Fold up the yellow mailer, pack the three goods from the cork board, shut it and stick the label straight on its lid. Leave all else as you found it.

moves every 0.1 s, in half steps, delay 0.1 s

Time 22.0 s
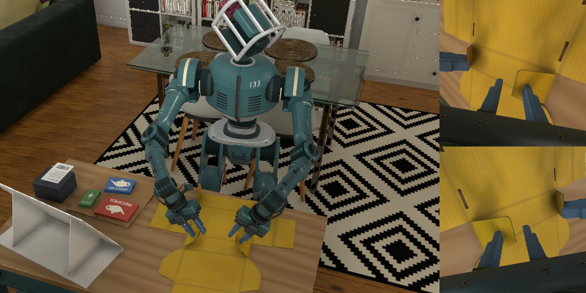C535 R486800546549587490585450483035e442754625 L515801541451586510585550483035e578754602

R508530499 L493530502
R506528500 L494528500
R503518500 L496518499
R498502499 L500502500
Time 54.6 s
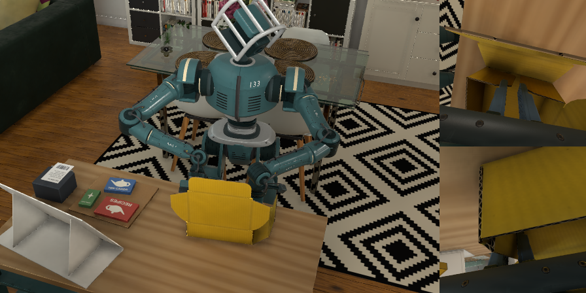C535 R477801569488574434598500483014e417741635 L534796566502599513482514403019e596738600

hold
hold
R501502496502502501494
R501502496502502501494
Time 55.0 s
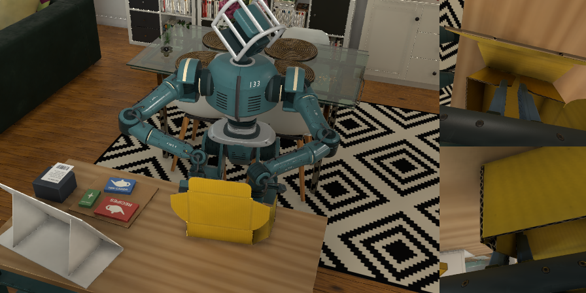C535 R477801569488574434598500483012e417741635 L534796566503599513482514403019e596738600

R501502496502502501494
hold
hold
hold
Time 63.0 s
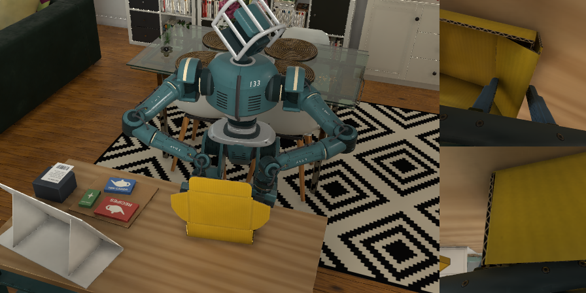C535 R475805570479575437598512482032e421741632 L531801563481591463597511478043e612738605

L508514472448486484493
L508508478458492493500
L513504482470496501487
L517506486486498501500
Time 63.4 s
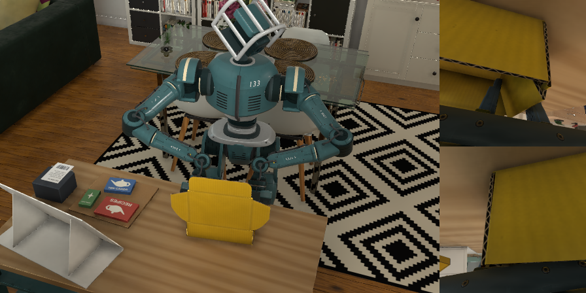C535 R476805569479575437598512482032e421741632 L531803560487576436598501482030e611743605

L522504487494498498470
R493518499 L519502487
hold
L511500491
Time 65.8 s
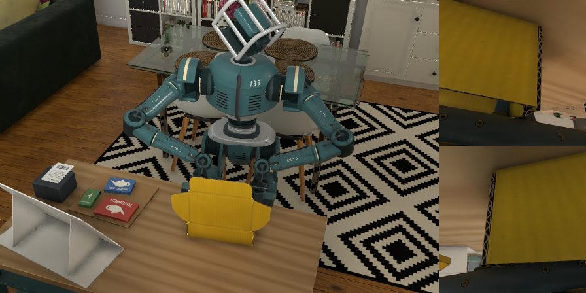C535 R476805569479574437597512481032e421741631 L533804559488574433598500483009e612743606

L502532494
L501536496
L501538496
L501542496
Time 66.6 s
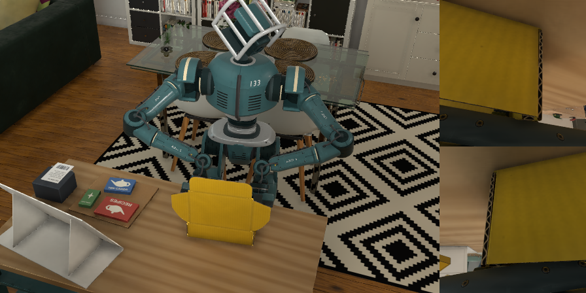C535 R476805569478574437597512481032e422742631 L533805559489574434599500483010e611744606

L500536494500500500500
hold
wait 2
L502536494500500500523
hold
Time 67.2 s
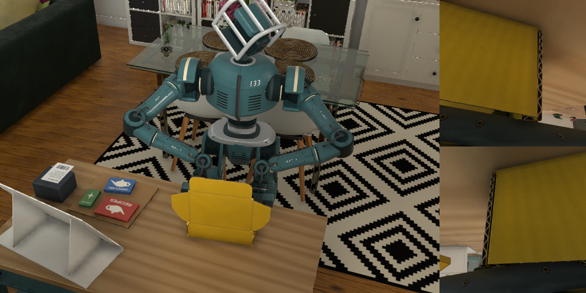C535 R476805569478574437597512481032e422742631 L533805559489574434599500483009e611744606

hold
hold
hold
L502532491
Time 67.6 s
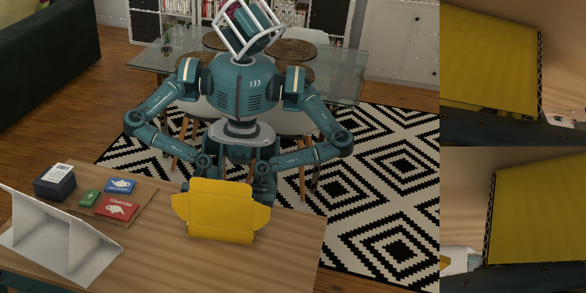C535 R476805569478574437597512481032e422742631 L533806559488576436598500482032e611743606

L505532491494498492500
L511534491491498479500
L511534491490500478500
L508532491490500487500
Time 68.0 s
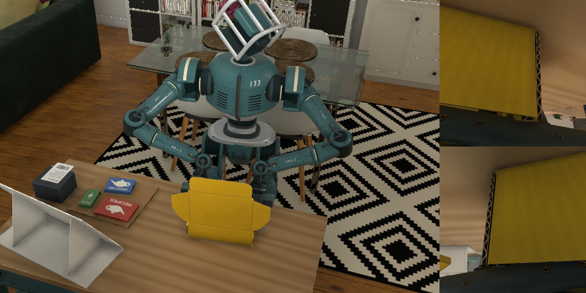C535 R476805569478574437597512481032e422742631 L534806559495576435598492482032e609743605

hold
L504534493494498498500
L504520493
L504496493
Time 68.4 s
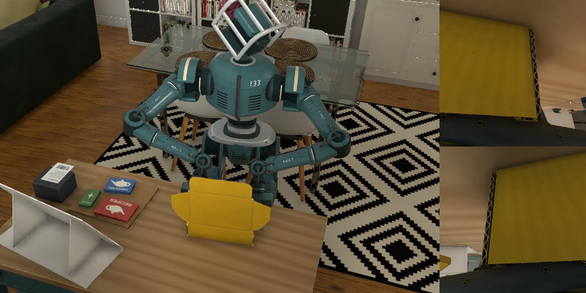C535 R476805569478574437597512481032e421742631 L534806559496575434598489482032e608743604

R493512499 L503462503e507480498
R493498499 L500426518e513464498
R496474505 L507420532498508499500e525458505
R503444515 L519436530505522494500
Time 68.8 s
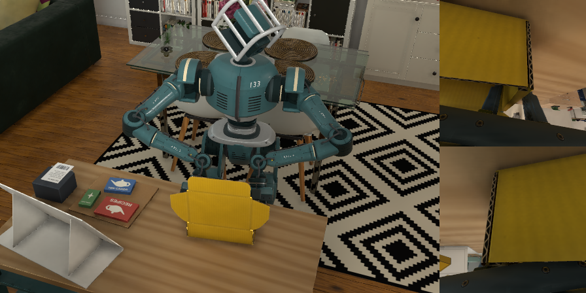C535 R475804570478575437597513481032e420740632 L535795561497574433598488482032e612737605

R501426527499494502505e479456509 L533450523509538492503
R487428531506486502500 L543462518512548489500
R458442530518472507512 L544468516513550488500
R427456530526456512500 L545468515515552489500
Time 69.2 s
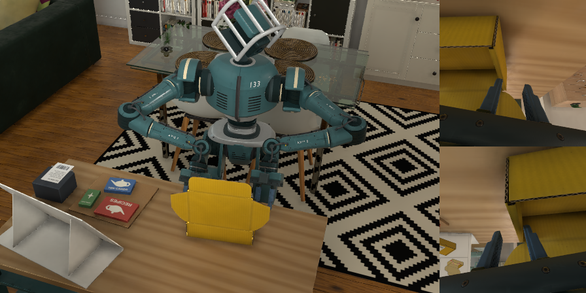C535 R473789575482576437598515490041e412730638 L543785566484579441587483454035e627728613

R408470527531448513516 L545468515515552489503
R403476525532446512500 L546468511512552489500
R399484519532446512517 L547468506512552489500
R398494515532446512500e467480566 L547466501515552489500e527476531
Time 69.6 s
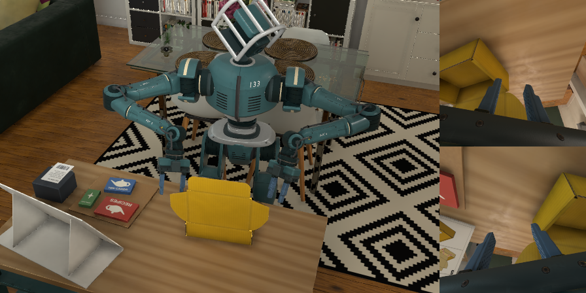C535 R453782581496588452593521531066e397723658 L553778569472587459561483423038e638723624

R396504511532446512516 L546466495515554489503
R394510510531444513500 L546466492513554488500
R393516508532444514516 L547466488513554488500
R393518506532446514500 L544464482513552488500
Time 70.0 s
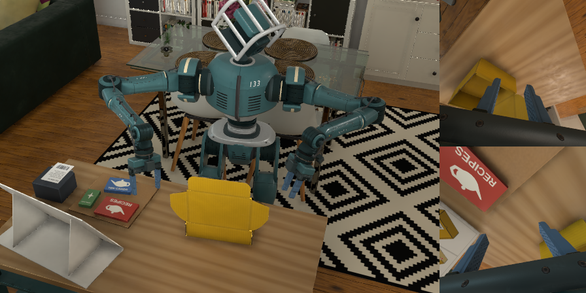C535 R431783584504597474570516570090e394722664 L564770568468593481525489404041e640720626

R397518504531446513515 L545466481513554488504
R402518503529450512500e513498472 L545466481513554488500
R428514504522462511500e513494472 L536472486511542491500
R466506500510482506500 L516488493504520495500
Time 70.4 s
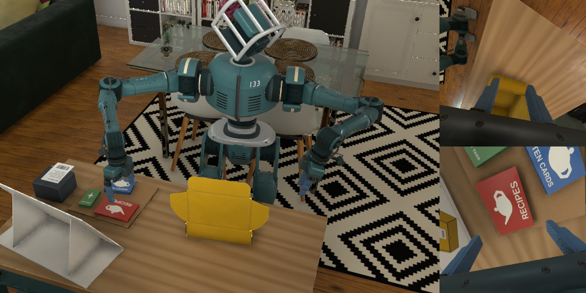C535 R409786585501600498538502593110e397721659 L574762563473596503486499401045e635717621

R493500499
L500502500
hold
hold
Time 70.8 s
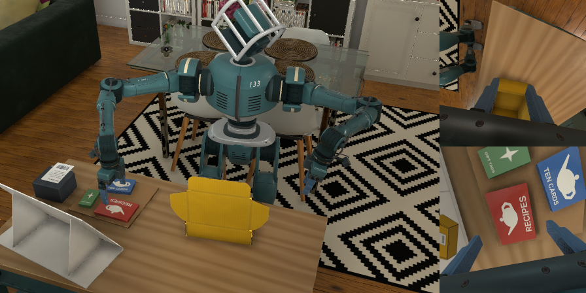C535 R407787585500600500534500594110e397721658 L575761563474597505482500402045e634717621

R500540500
R499576502500498500500
R499586502
R500572500
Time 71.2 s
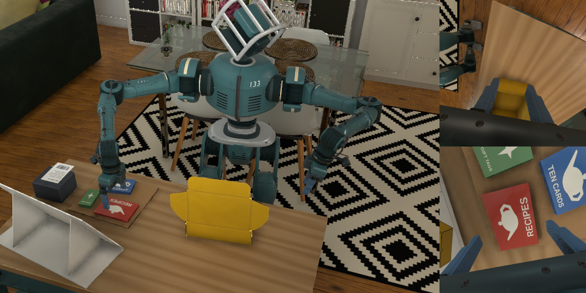C535 R407797585500600501533500594110e398726657 L575761563475597504482500402045e634717621

R502554501
R500534500
R500516500
hold
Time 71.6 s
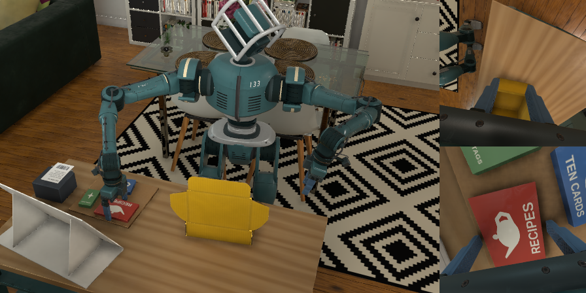C535 R407807585500600500533500594110e398730656 L575761563475597504482500402045e634717621

R500500500
hold
R500500500500500500460
R500500500500500500460
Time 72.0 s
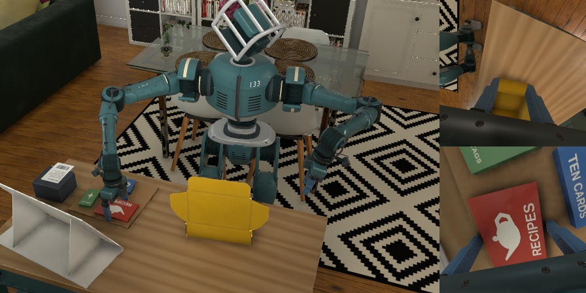C535 R407808585500600500533500594105e398730656 L575761563475597504482500402045e634717621

R500500500500500500460
R500500500500500500460
R500500500500500500490
R500500500500500500490
R500500500500500500490
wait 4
R500470500
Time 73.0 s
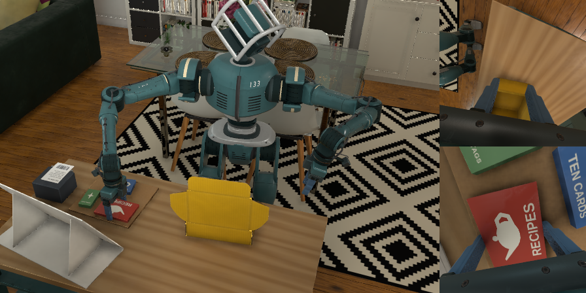C535 R407808585500600500533500594094e398730656 L575761563475597504482500402045e634717621

R503434500500498500500e494470510 Le500502500
R514404502500494500500e494458513 Le498496499
R533396505500490500500e495462512
R569422506500488500500e502470501
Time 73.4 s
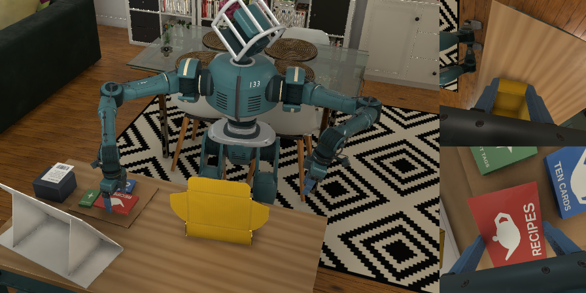C535 R409792585500600500530500595094e397722659 L575761563475597505482500402045e634716621

R604456510500488500500e508482488
R626478513500488500500e516486472
R627490511501490498500e524490460
R625498499501492498500e533490449
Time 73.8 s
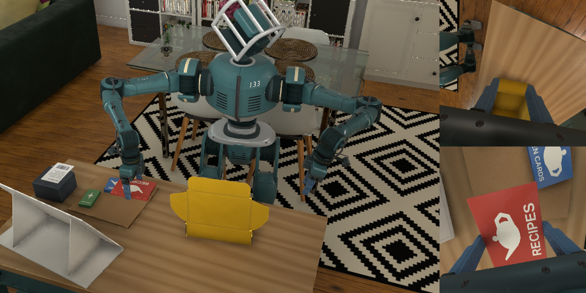C535 R432783588499600500521501598094e400719653 L575761563475597504482500402045e634717621

R617502487
R612502477
R611502471
R613502470498498499500e567496434
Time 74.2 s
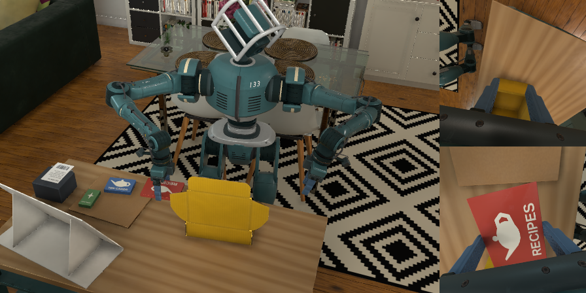C535 R457783584499600500519500598094e411718639 L575761563475597504482500402045e634717621

R613502470e572498438
R610502470e580498440
R610502470
R608502466
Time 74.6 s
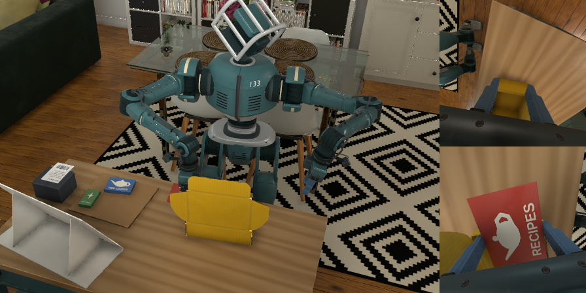C535 R481784578499600500518500598094e429718626 L575762563475597504482500402045e634717621

R606508465
R591532467
R572558475e577532474
R540586484e550542485 L500500500
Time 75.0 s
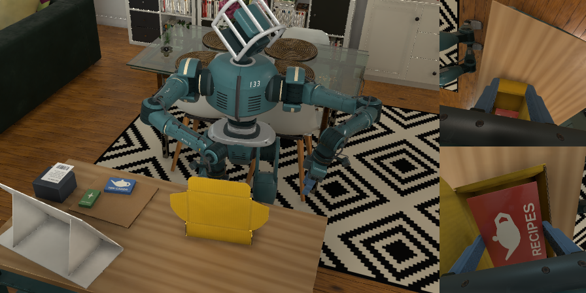C535 R503789570499600500518500598094e448723618 L575761563475597504482500402045e634717621

R511600493e522550495
R496582499
R497552500
R500524500500500500500
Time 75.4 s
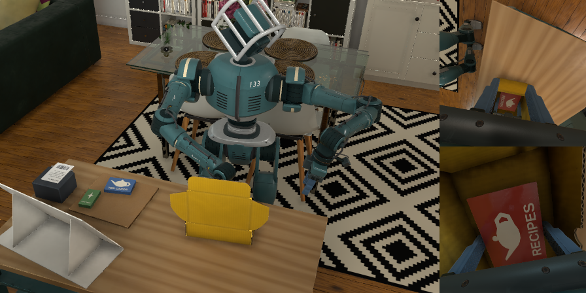C535 R506807569500600500518500598094e452732617 L575761563475597504482500402045e634717621

R500510500
R497502500
hold
hold
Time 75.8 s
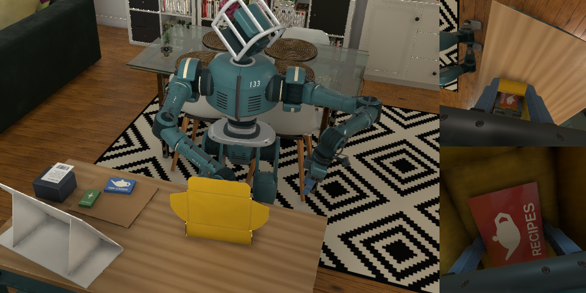C535 R506809569499600500518500598094e452733617 L575761563475597504482500402045e634717621

hold
hold
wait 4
R499500502500500500510
hold
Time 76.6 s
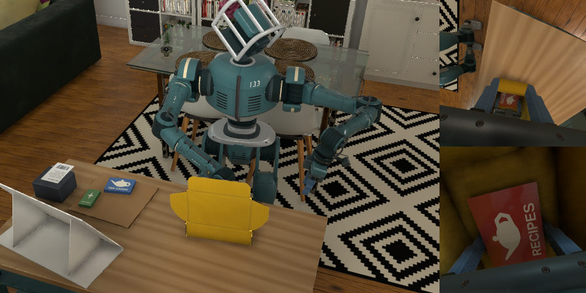C535 R506809569499600500518500598098e452733617 L575761563475597504482500402045e634717621

hold
hold
R500470500
R500418500
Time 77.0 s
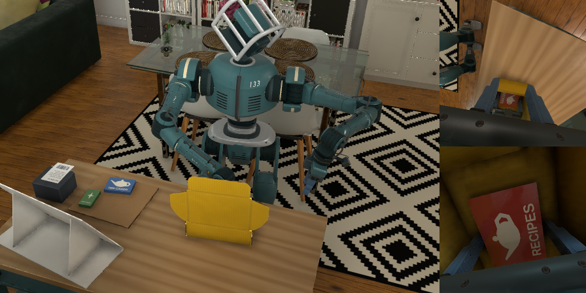C535 R506807569499600500518500598104e451732617 L575762563475597504482500402045e634717621

R489390504e474438506
R464394514e456434512
R432422524
R402462535
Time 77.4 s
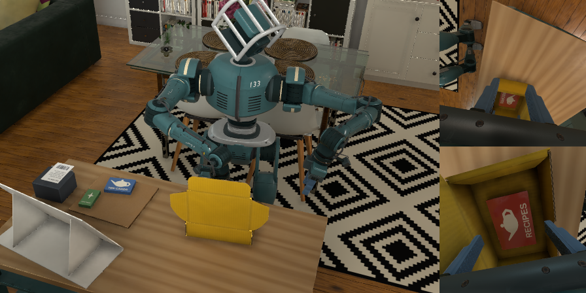C535 R498785572499600499518501598104e441719620 L575761563474597504482500402045e634717621

R382490539
R377496537e398492558
R378498535e404494566
R375498535e412500569
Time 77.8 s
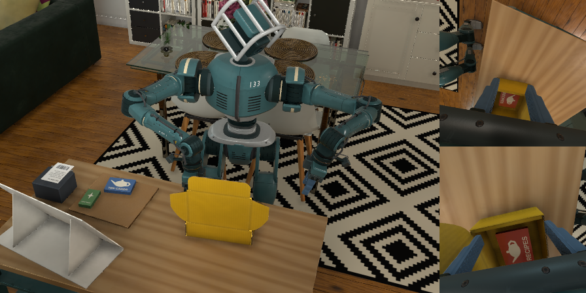C535 R472783580500600499518501598104e419718633 L575762563474597504482500402045e634717621

R375498532e422500573
R375498532e432504573
R381500540e437504580
R388502551
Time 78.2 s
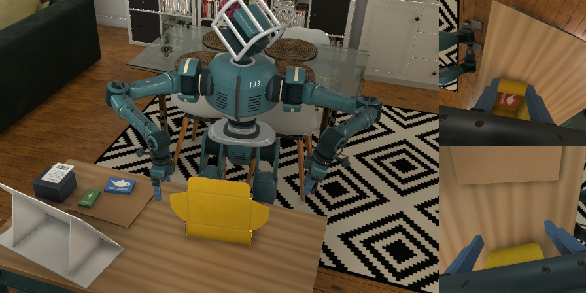C535 R445783588500600500518500598104e403718650 L575761563474597504482500402045e634717621

R392508565502498501500
R397510575
R401512579502498501500
R400512580502496501500
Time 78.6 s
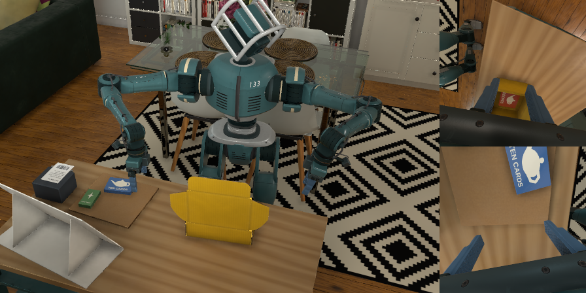C535 R422785604500600500517500599104e392722672 L575761563474597504482500402045e634717621

R407510575
R416508568500498500500
R441506547
R473504522
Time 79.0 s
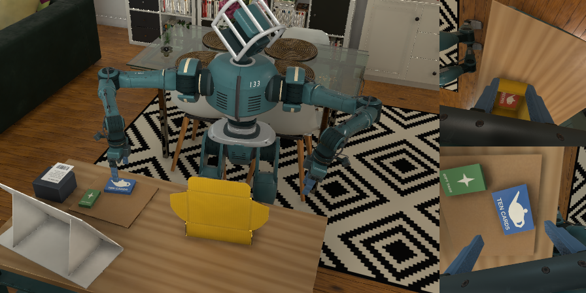C535 R405787618500600499515501599104e389725691 L575761563474597504482500402045e634717621

hold
R501500498502500501500
hold
R501520498500500500497
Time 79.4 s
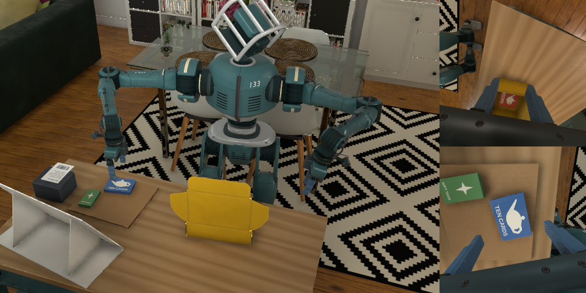C535 R404787619500600500514500599104e389726692 L575761563475597504482500402045e634717621

R501558496
R501580496500498500500
R500576497
R500558500e500502484
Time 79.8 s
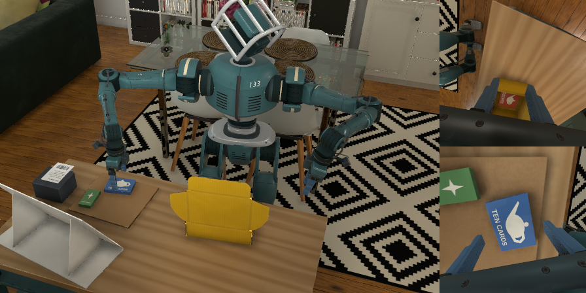C535 R404801618500600500514500599101e389727689 L575761563475597504482500402045e634717621

R500540500
R500524500
hold
hold
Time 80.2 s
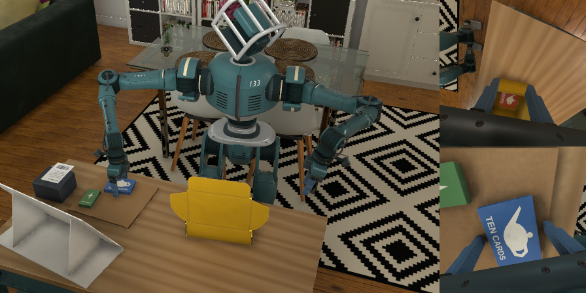C535 R405807618500600500514500599101e389727687 L575762563475597504482500402045e634716621

R500500500500500500460
R500500500500500500460
R500500500500500500460
R500500500500500500460
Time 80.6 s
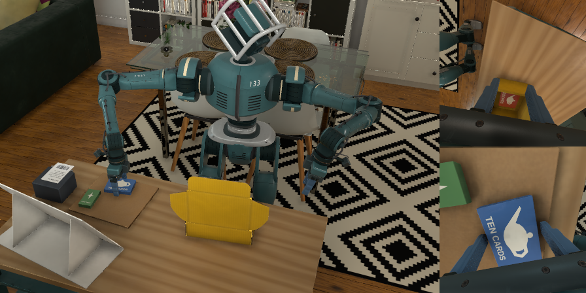C535 R405807618500600500514500599082e389727687 L575761563475597504482500402045e634716621

R500500500500500500460
R500500500500500500490
R500500500500500500490
R500500500500500500490
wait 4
R500468500
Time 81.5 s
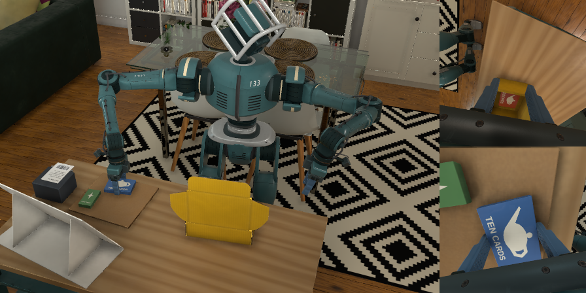C535 R405807618500600500514500599075e389727687 L575761563475597504482500402045e634716621

R503434497
R512406492500502500500
R527398481
R556424456500504500500e507478448
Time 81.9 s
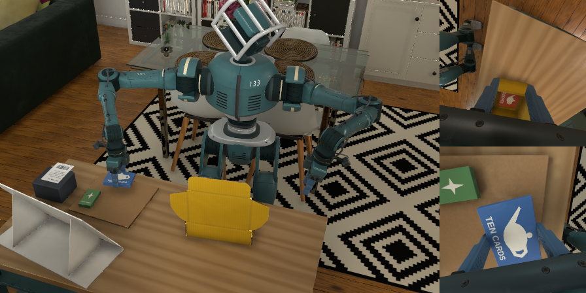C535 R406792617500600500515500599075e389725688 L575761563475597504482500402045e634716621

R584456432e514474410
R596480422502502501500e524474392
R600492420500502500500e534478390
R600496420498504499500
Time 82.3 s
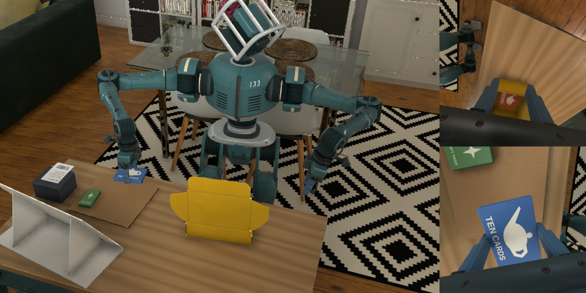C535 R424783602499600501516500599075e394720666 L575762563475597504482500402045e634717621

R600498423
R604500439
R607502458e555494421
R610502467e558490429
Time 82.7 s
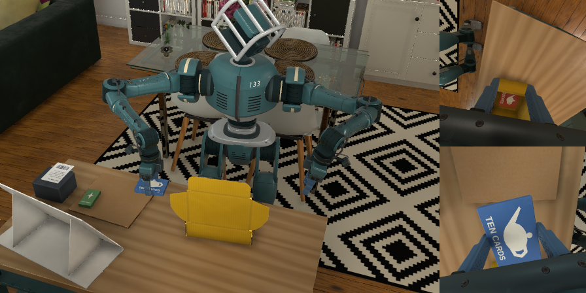C535 R447783587499600500518500598075e405718646 L575761563475597504482500402045e634716621

R611502471
R610502470
R611502469
R610502470e582498441
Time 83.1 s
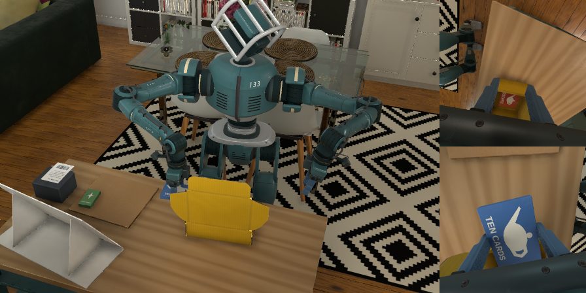C535 R471784580499600500518500598075e421718631 L575761563475597504482500402045e634717621

R608502469e588498446
R608502466e590506453
R605510466e592514460
R587538469e585526468
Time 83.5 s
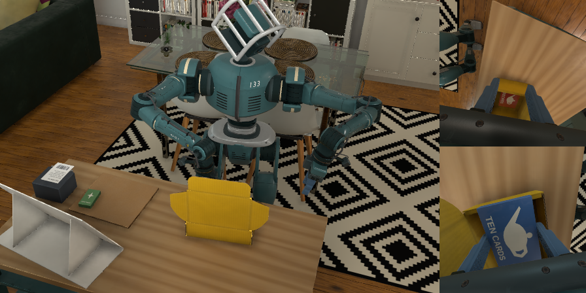C535 R495784573499600500518500598075e441719620 L575761563475597504482500402045e634717621

R563566475e568538479
R533582486
R507582495
R496562499
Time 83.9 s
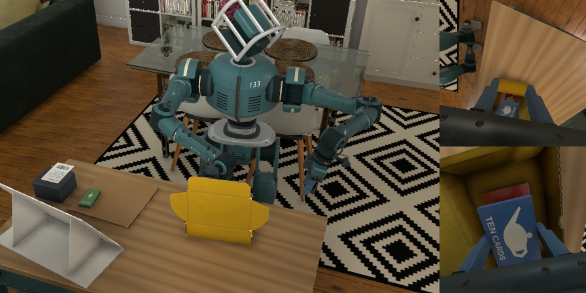C535 R506799569499600500518500598075e451728617 L575762563475597504482500402045e634717621

R499540502
R500518500
hold
hold
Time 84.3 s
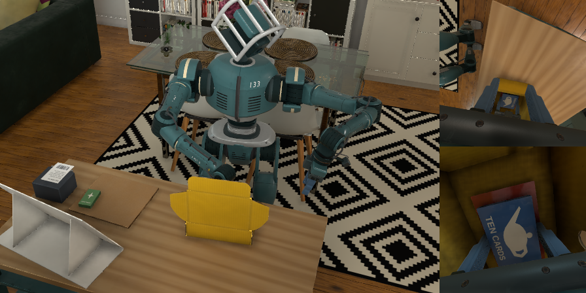C535 R506806569499600500518500598075e452732617 L575761563475597504482500402045e634717621

hold
R499500502500500500514
hold
R498500499
hold
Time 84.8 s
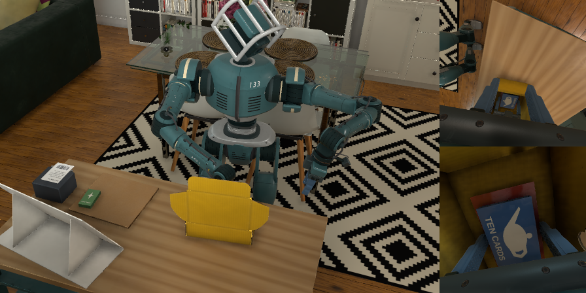C535 R506806569499600500518500598089e452732617 L575761563475597504482500402045e634717621

R500470500
R502418501e490454499
R481394507e467438508
R448408518e439440519
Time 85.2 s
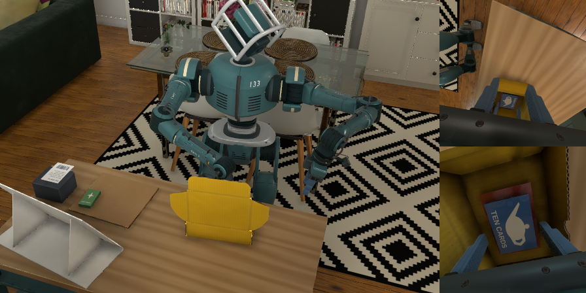C535 R504792570499600499518501598089e448723618 L575761563474597504482500402045e634716621

R414442529
R391472538
R381492540
R377498537e402494559
